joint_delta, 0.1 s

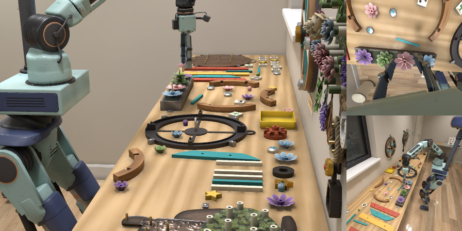R joints -48 55 20 59 -18 69 46, 376 545 955, 0 -1 -100, 35 -94 1, 61. Torso joints 373. Base. Camera 650 -1540 1368, -15 95 -29, 99 15 -3

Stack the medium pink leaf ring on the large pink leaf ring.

R498477500558501466518498 B500500500
